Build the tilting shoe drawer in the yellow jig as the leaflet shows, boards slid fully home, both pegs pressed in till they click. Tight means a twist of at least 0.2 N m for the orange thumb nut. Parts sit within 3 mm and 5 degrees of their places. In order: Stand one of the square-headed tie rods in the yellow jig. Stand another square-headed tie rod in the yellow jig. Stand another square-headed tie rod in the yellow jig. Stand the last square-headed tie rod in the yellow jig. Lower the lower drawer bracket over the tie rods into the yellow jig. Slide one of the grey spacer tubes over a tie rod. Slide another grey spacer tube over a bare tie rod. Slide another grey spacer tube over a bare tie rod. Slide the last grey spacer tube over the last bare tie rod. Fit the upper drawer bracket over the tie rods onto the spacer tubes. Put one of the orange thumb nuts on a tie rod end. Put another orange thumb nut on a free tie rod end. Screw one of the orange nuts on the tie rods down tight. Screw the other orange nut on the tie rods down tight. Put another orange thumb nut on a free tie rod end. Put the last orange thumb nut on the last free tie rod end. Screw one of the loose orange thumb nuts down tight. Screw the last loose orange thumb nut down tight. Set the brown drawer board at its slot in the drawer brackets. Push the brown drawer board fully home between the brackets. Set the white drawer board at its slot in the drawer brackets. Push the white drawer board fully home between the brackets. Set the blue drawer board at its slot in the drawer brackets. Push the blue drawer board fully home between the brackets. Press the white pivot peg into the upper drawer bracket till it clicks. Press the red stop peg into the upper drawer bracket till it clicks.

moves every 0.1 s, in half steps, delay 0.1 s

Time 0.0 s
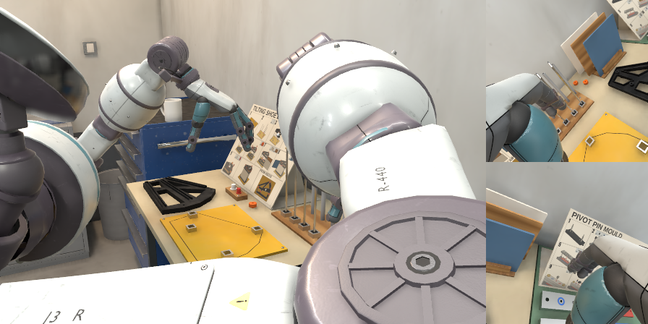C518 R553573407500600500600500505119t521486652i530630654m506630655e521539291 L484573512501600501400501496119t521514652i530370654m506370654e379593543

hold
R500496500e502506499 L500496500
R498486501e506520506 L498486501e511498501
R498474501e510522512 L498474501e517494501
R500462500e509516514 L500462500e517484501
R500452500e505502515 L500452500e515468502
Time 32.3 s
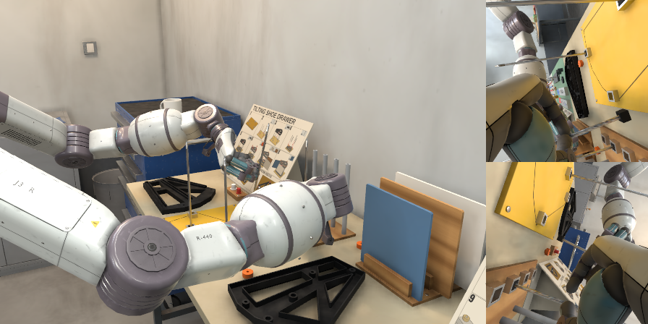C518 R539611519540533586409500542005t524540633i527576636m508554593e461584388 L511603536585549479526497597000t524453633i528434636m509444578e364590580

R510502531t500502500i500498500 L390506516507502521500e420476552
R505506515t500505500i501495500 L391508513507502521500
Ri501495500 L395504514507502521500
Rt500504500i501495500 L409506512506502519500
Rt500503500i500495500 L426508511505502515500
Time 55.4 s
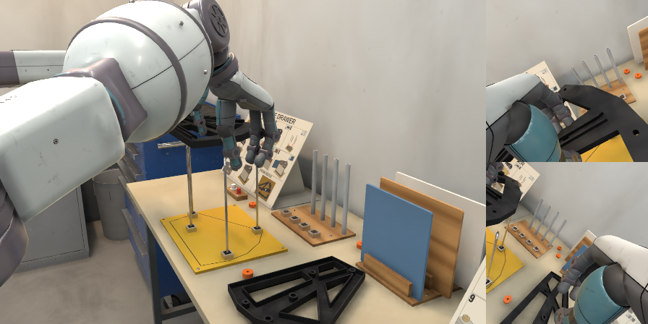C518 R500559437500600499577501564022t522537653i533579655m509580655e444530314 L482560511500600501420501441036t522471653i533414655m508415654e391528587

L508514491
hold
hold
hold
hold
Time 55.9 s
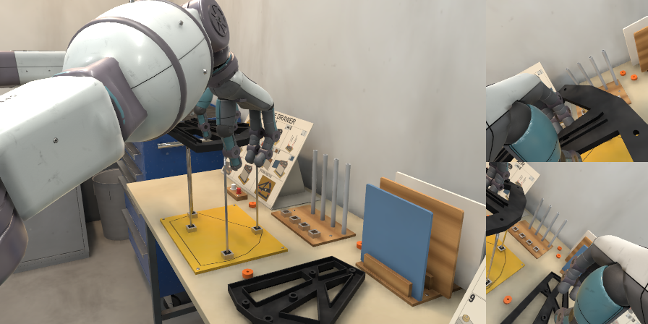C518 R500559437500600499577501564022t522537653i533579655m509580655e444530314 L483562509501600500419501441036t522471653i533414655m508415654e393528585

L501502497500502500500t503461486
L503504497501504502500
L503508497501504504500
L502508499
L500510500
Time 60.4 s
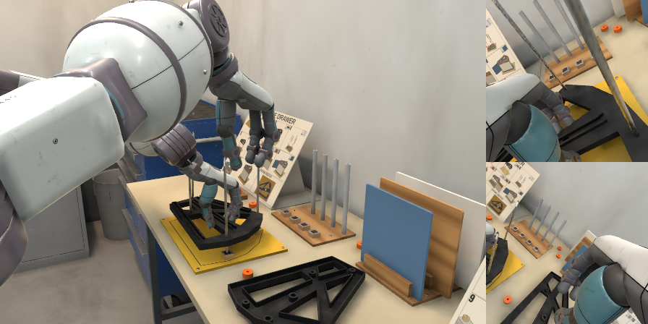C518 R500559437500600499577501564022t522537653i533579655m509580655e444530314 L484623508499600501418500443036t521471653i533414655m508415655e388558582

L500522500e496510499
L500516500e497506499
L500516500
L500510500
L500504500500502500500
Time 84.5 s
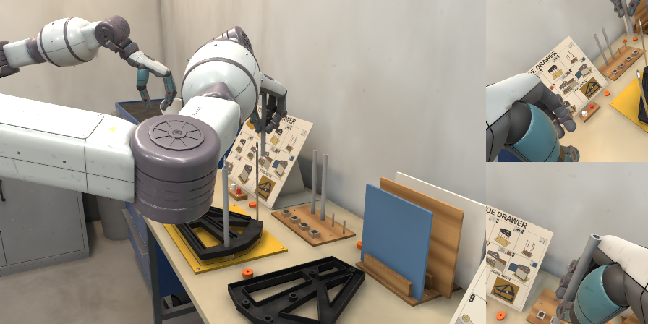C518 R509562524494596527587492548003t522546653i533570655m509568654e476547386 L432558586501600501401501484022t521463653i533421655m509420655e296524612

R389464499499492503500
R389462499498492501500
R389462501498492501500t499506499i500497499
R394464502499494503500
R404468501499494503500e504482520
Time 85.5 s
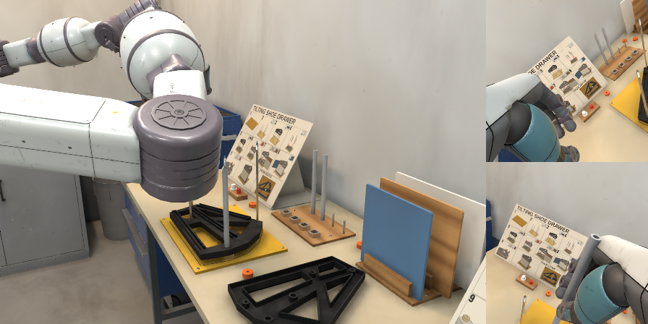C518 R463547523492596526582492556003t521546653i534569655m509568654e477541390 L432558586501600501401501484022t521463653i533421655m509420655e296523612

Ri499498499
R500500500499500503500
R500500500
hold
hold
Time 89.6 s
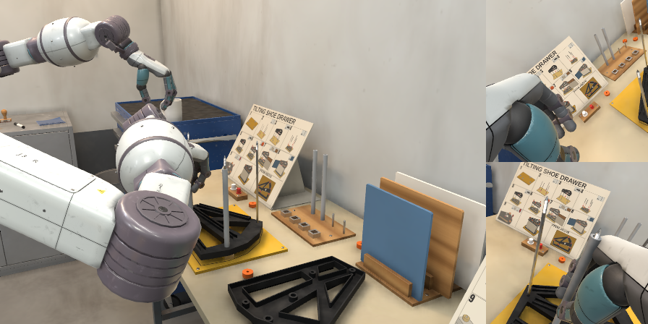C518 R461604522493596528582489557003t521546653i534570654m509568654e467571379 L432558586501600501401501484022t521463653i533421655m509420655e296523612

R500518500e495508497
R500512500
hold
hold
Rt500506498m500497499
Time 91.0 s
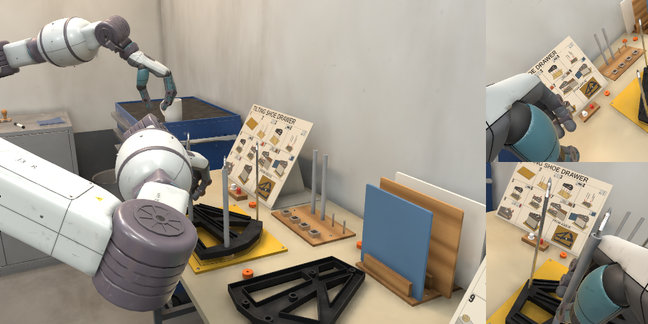C518 R461609522493596528582489557008t521543653i534572654m508570654e466574378 L432558586501600501401501484022t521463653i533421655m509420655e296524612

Ri500505500
Rt500497500
Rm501501500
hold
R501490497t500497500i500503500m500503500
R503476495t500495500i500506500m500506500
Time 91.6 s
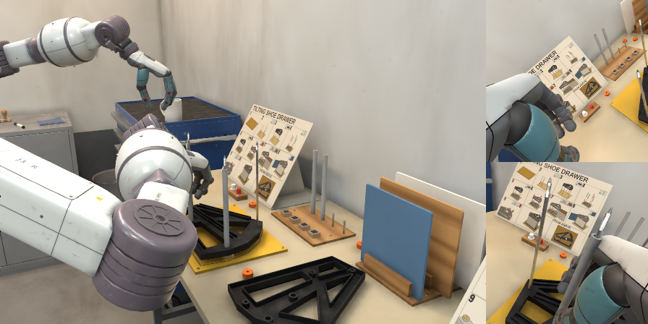C518 R461609522493596528582489557021t521537653i534578654m509579654e466574378 L432558586501600501401501484022t521463653i533421655m509420655e296524612

R507456489
R512440484
R519424475e517452480
R527414464e516442470
R538406461t500505500i500497500m500497500e516438464
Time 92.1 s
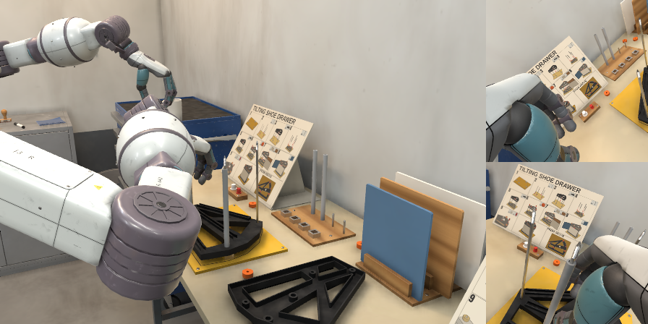C518 R464595518493596529582489557032t521532653i534584654m509584654e468568376 L432558586501600501401501484022t521463653i533421655m509420655e296524612

R548404466i500495500m500496500e513440469
R559406473m500496500e514442477
R568406483t501504499i500499500m500499500e512442486
R578420488t501500500i500499500m500499500e510450493
R591432495e510458499
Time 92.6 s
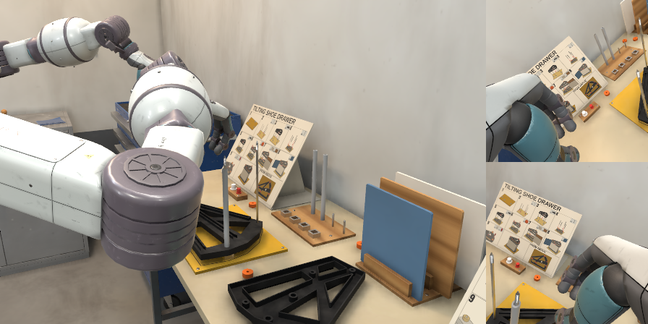C518 R478572511493596528582489557022t521538653i534580655m509580654e471553369 L432558586501600501401501484022t521463653i533421655m509420655e296524612

R602458497t500499500e508472504
R611478501e507482508
R614492504500500500500e505490515
R615502506498500501500e507492521
R616500508e508490527
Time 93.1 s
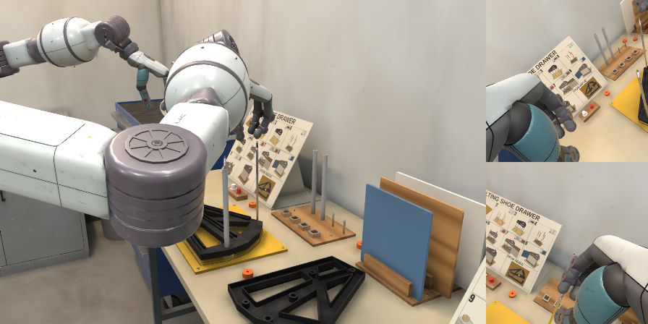C518 R504564512492596527581491557022t522537653i534579655m509580654e473546370 L432558586501600501401501484022t521463653i533421655m509420655e296524612

R616502508500502500500e510492532
R616504508500502500500e509494537
R616508508e509494543
R612518511e509494550
R606534517499500498500
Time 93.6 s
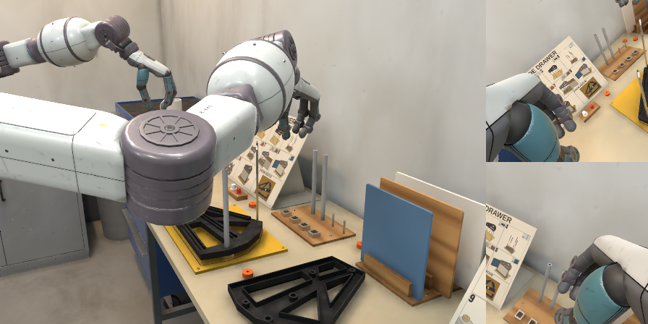C518 R533565514491596526582492557022t522537653i534579655m509580654e476543379 L432558586501600501401501484022t521463653i533421655m509420655e296524612

R596554526
R584572533
R569586539499502498500
R557594541
R543598543e494528567
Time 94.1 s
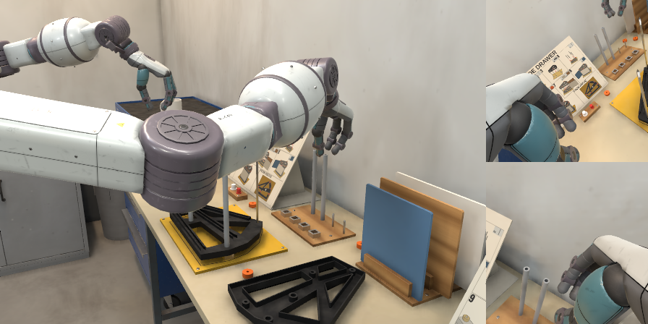C518 R555580522490596526581493558022t522537653i534579655m509580654e476547395 L432558586501600501401501484022t521463653i533421655m509420655e296524612

R530600543
R517590541
R499580538
R489562531
R486546523
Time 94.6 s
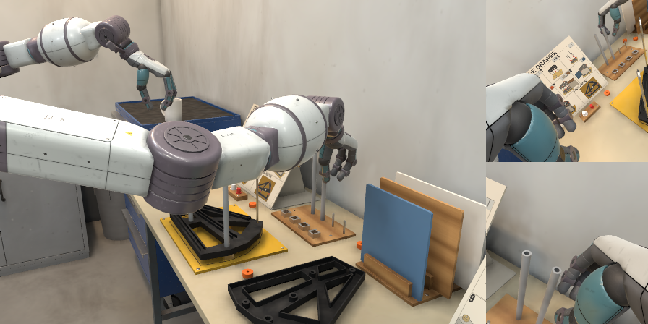C518 R560602531491596526582493557022t522537653i534579655m509580654e474554410 L432558586501600501401501484022t521463653i533421655m509420655e296523612

R492526513
R495514506500500500500
hold
hold
R497510503
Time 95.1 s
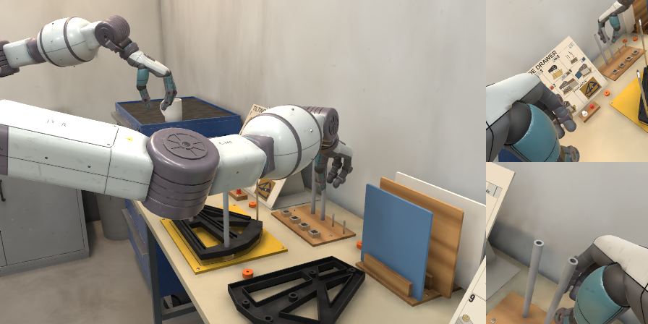C518 R558607534491596526582492557022t522537653i534579655m509580654e473557413 L432558586501600501401501484022t521463653i533421655m509420655e296523612

R496520508
R495526510
R495524510
R494526508
R496526508e498506507
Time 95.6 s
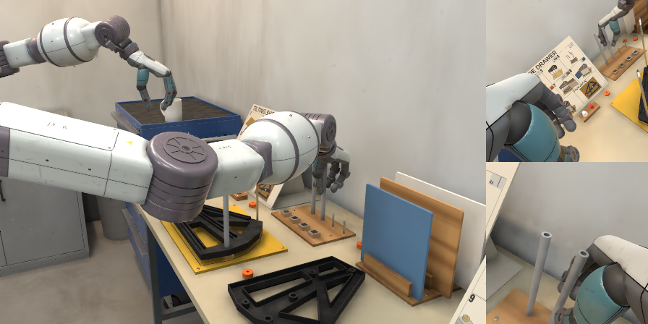C518 R557611536491596526582492557022t522537653i534579655m509580654e472559414 L432558586501600501401501484022t521463653i533421655m509420655e296523612

R496524508e498504507
R498520507
R497514505
hold
hold
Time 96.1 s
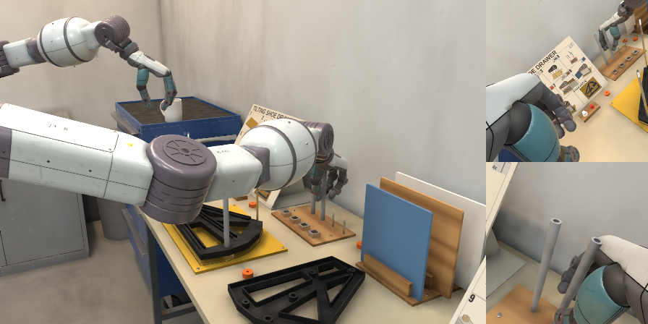C518 R556616537491596526582493557022t522537653i534579655m509580654e471561416 L432558586501600501401501484022t521463653i533421655m509420655e296524612

R500500500t500501500i500499500m500499500
Rt500504500i500495500m500496500
Rm500496500
Rt499504500i500495500m500495500
Rt499504500i500495500m500495500
Ri500495500m500495500
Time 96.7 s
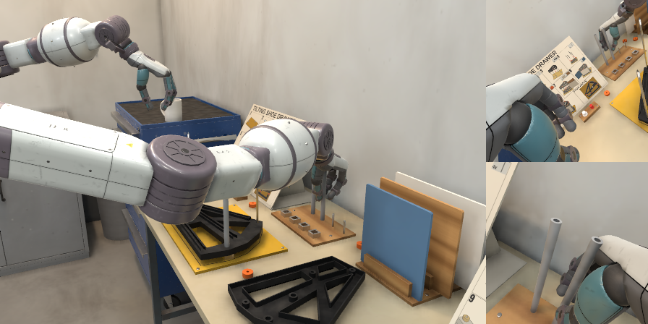C518 R556616537491596526582492557012t521541653i534573655m509575654e471561416 L432558586501600501401501484022t521463653i533421655m509420655e296524612

Rt500504500i500495500m500495500
Rt500504500i500495500m500495500
Rt500499500i500494500m500495500
Rt500501500i499498500m500499500
Rt501505499i499498499m500499499
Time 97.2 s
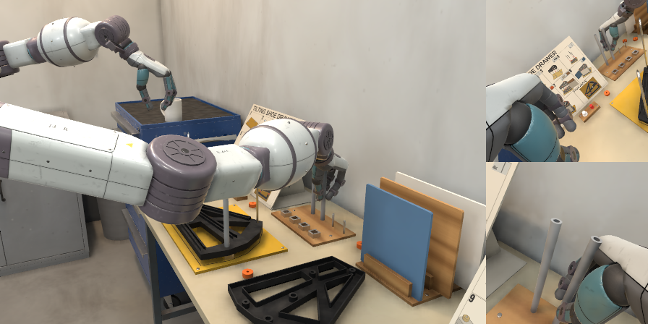C518 R556616537491596526582492557004t521543654i534567655m509568655e471561416 L432558586501600501401501484022t521463653i533421655m509420655e296524612

Rt501510497
Ri499498498m500498498
Ri499495499m500496499
Rt500507498i499494498
hold
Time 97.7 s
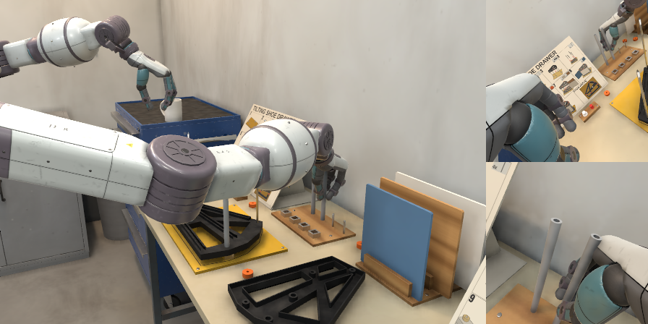C518 R556616537491596526582492557002t521546653i534568655m509568654e471561416 L432558586501600501401501484022t521463653i533421655m509420655e296524612

Ri499495498
hold
R500492500
R500478500
R500456500
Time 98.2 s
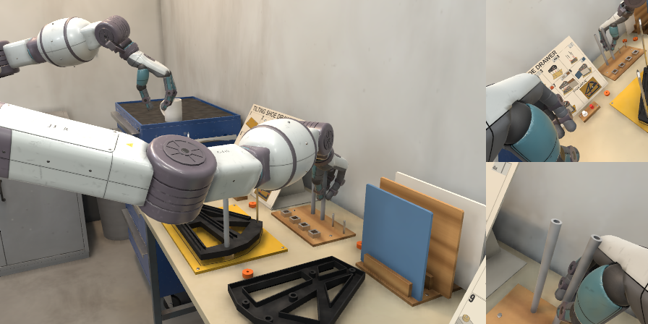C518 R556616537491596526582492557002t521545653i534567655m510568655e471561416 L432558586501600501401501484022t521463653i533421655m509420655e296524612

R500440500
R497428499
R495422497500498500500e512464486
R486420494500492500500e514464477
R471420488500486500500e513468469
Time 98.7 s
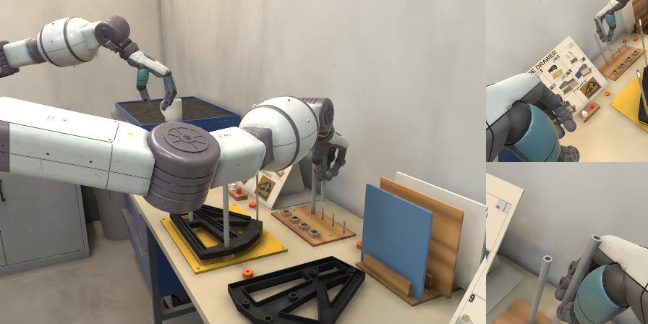C518 R556599537491596526581492558002t521545653i534567655m510568655e473555414 L432558586501600501401501484022t521463653i533421655m509420655e296523612

R456422480501480502500e512476457
R444418476501476502500
R435418472499470503500
R431416473500468500500
R430418472501468502500
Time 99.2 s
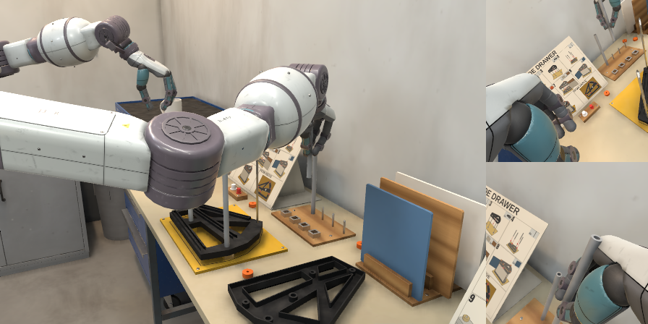C518 R543579531486596523568492573002t521545653i534567655m510568655e476549403 L432558586501600501401501484022t521463653i533421655m509420655e296524612

R430420472499468503500e505474461
R431418473499468503500e504470467
R431416473501468502500e504470472
R429422474501470504500
R429430474499470503500
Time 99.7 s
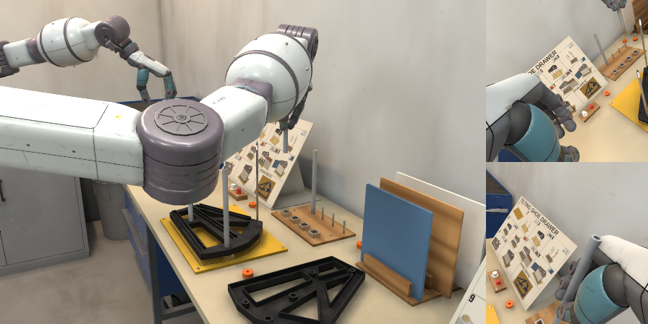C518 R525559524481596519547492588002t521545653i534567655m510568655e477543393 L432558586501600501401501484022t521463653i533421655m509420655e296524612

R431442480499470503500
R436456484499474503500
R448476489499480503500
R463494490499486503500
R477504495
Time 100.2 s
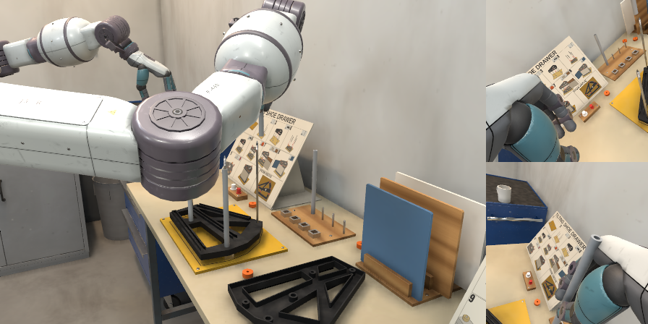C518 R510548519478596514528492596002t521545653i534567655m510568655e477539389 L432558586501600501401501484022t521463653i533421655m509420655e296523612

R491504497
hold
hold
hold
R500502500t501508498i499497499m499496498
R500506500502500499500
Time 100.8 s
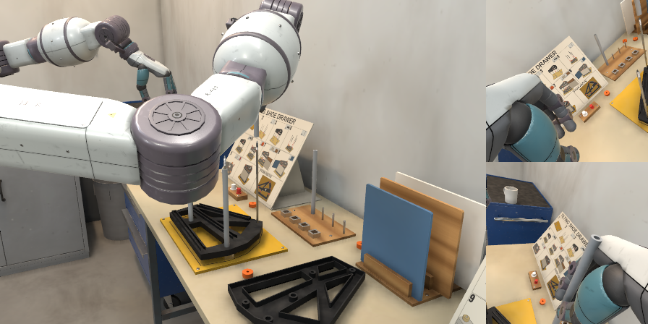C518 R508548519476596513526493596002t521545653i534567655m510568655e477540388 L432558586501600501401501484022t521463653i533421655m509420655e296523612

R499510498504500501500
R499512498504500501500e498508486
R502512499
R502512499
R500512500
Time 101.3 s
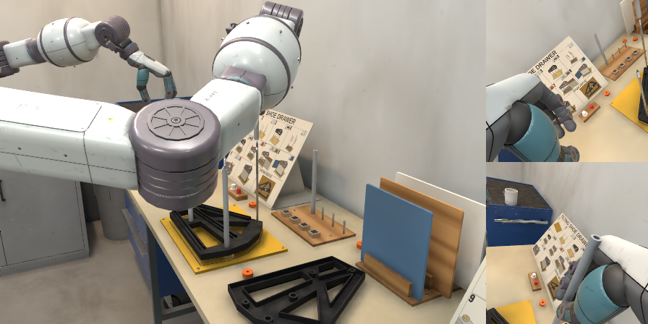C518 R508550518476596516526491596002t521545653i534567655m509568654e477542386 L432558586501600501401501484022t521463653i533421655m509420655e296524612

R499514503499500498500
R497512505497500497500
R496510508495500497500
R497508509493500498500
R497510509493500498500
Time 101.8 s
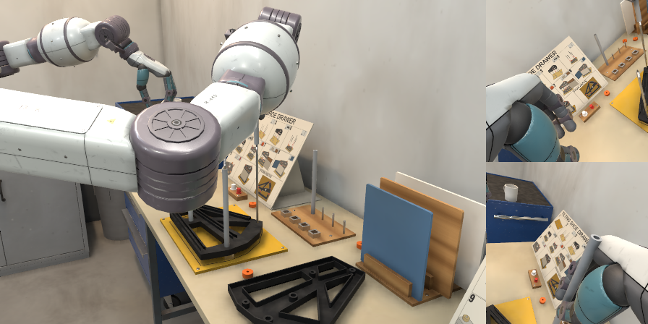C518 R507553519478596514526492596002t521545653i534567655m509568654e477542387 L432558586501600501401501484022t521463653i533421655m509420655e296524612

R498510507495500497500
R499512503
R500512500
R500512500
R499512498
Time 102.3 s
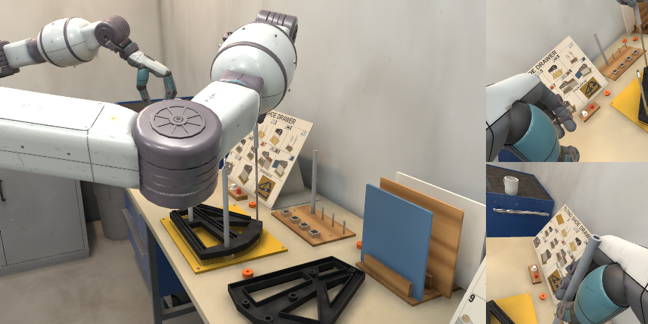C518 R507556520479597511526495596002t521545653i534567655m509568654e477542389 L432558586501600501401501484022t521463653i533421655m509420655e296524612

R501512497503500501500
R503510495
R501506497503500501500
hold
hold
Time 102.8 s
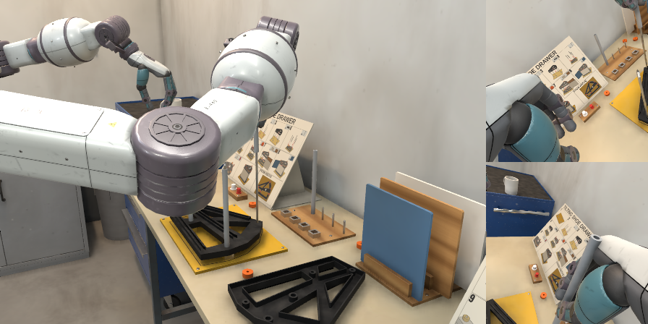C518 R507559520478597512526494596002t521545653i534567655m509568654e476544387 L432558586501600501401501484022t521463653i533421655m509420655e296524612

R500498500
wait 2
R503516495504500501500
R505534490508500504500
R505558490
R505568494e488536483
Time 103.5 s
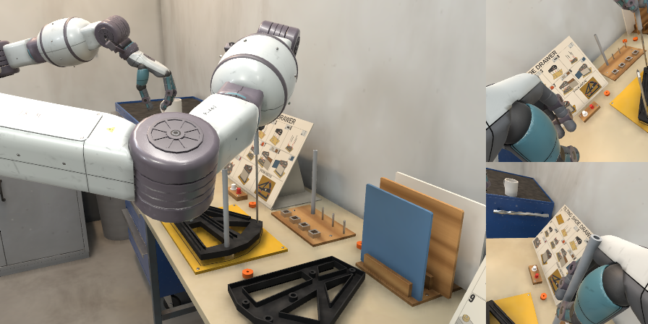C518 R507561519477596514526492596002t521545653i534567655m509568654e476547386 L432558586501600501401501484022t521463653i533421655m509420655e296524612

R499580498502500499500e489536485
R500586500e488538487
R498592501e487542492
R500590500e486540494
R500592500e486542494
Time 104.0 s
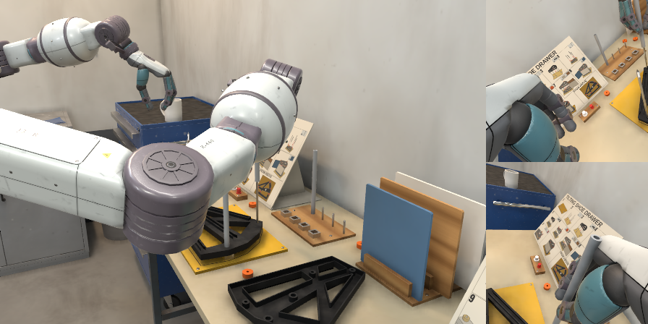C518 R508581518477596516526490596002t521545653i534567655m509568654e473557383 L432558586501600501401501484022t521463653i533421655m509420655e296524612

R500588500e486540496
R500582500e487538498
R500570500e487530500
R500554500t500507498e490522501
R498542501
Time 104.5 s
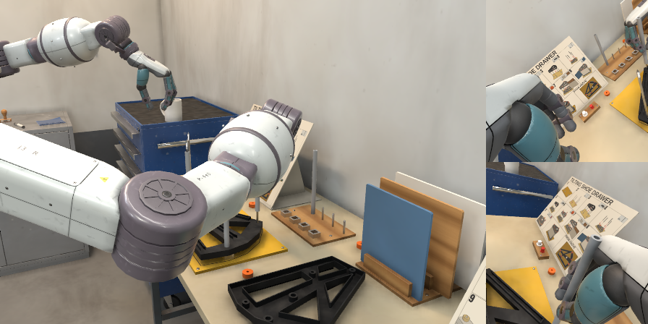C518 R508602518477596516526490596002t521545653i534567655m509568654e470566382 L432558586501600501401501484022t521463653i533421655m509420655e296524612

R500528500
R500522500
hold
hold
hold
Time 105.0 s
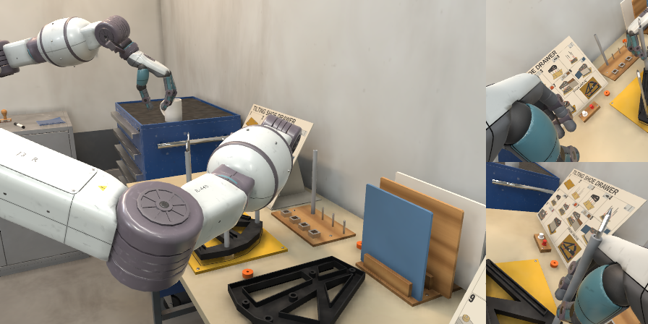C518 R508609519477596516526490596002t521545653i534567655m509567654e468569382 L432558586501600501401501484022t521463653i533421655m509420655e296523612

hold
R500502500 Le500494500
Le500486500
hold
Le496482499
hold
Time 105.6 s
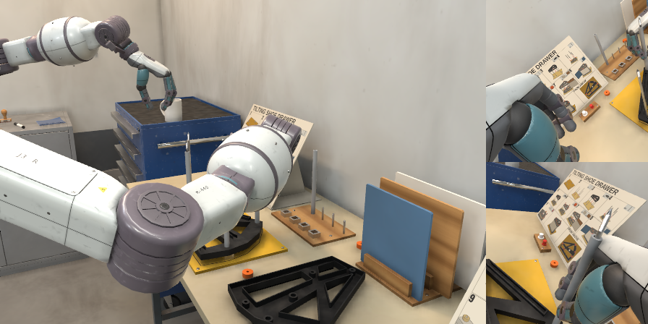C518 R508609518477596516526490596002t521545653i534567655m509568654e468570382 L432558586501600501401501484022t521463653i533421655m509420655e296522612

Le496478499
hold
Re502500499 Le497480499
hold
Re502498499 Le497480499
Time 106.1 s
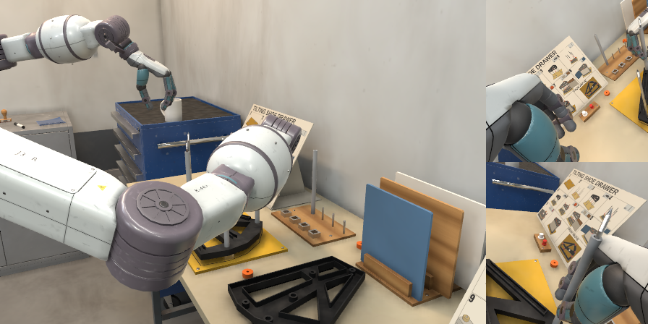C518 R508609518477596516526490596002t521545653i534567655m509567654e468569382 L432558586501600501401501484022t521463653i533421655m509420655e295518612

hold
Re500500500 Le497480499
hold
Re500500500 Le497478499
hold
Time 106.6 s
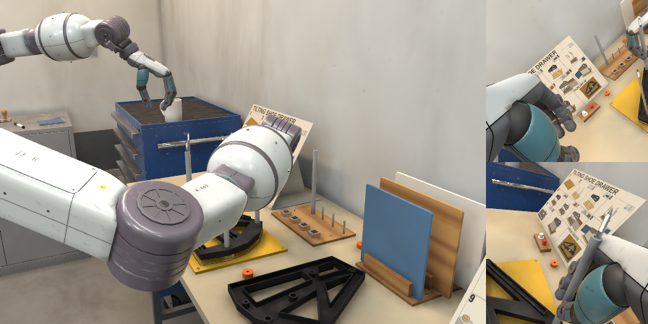C518 R508609518477596516526490596002t521545653i534567655m509568654e468569382 L432558586501600501401501484022t521463653i533421655m509420655e294513612

Le499478496
hold
hold
L500504500
hold
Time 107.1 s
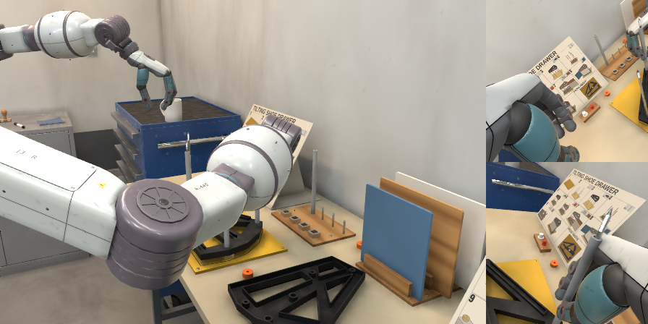C518 R508609518477596516526490596002t521545653i534567655m509567654e468568382 L432558586501600501401501484022t521463653i533421655m509420655e294510612

hold
Rt500503499i500498499m500498499
Rt500501500i500499500m500500501
Rt500499500i500501500m500501500
Rm500501500
Rt500499500i500501500m500502500
Rt500499500i500502500m500502500
Rt500495500i500506500m500506500
Rt500491500i499511500m500509500
Rt500493500i500509500
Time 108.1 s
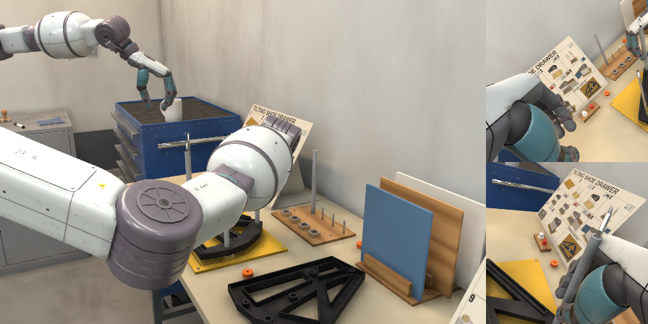C518 R508609518477596516526490596008t521542653i534571655m509571654e468568382 L432558586501600501401501484022t521463653i533421655m509420655e294510612

Rt500498500i500505500
hold
hold
R502490499t500498500i500502500m500503500 L508502498e508492500
R506474498t500495500i500505500m500506500 L520506492497498499500e521482500
